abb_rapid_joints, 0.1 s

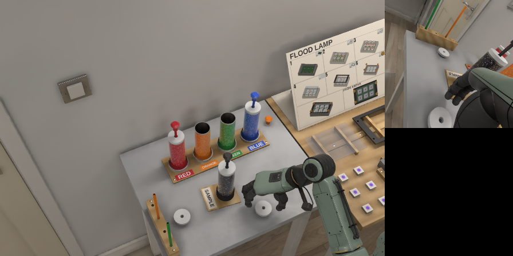R joints -7 -7 126 30 -95 -47, 421 156 48, 0 1 -100, 45 89 1, 74, tips 19 10 149, 31 103 150, 8 103 150, -13 48 80. Torso joints 660. Camera -217 495 1339, 60 -11 -79, -21 -98 -2
MoveAbsJ [-6.9,-7.3,126.1,30.4,-94.9,-47.0], vmax, fine, tool0;
g_MoveTo 73.9;
Set_thumb [19.4,9.6,149.0];
Set_index [31.3,102.7,150.3];
Set_middle [7.7,102.5,150.5];
Set_ring [-13.3,48.3,79.6];
Set_torso [659.8];

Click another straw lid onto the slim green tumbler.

MoveAbsJ [-6.8,-7.3,125.8,30.4,-94.7,-47.1], vmax, fine, tool0;
g_MoveTo 72.9;
Set_thumb [19.4,11.2,149.0];
Set_index [30.8,101.8,150.3];
Set_middle [7.7,100.6,150.5];
Set_ring [-13.0,48.3,78.9];
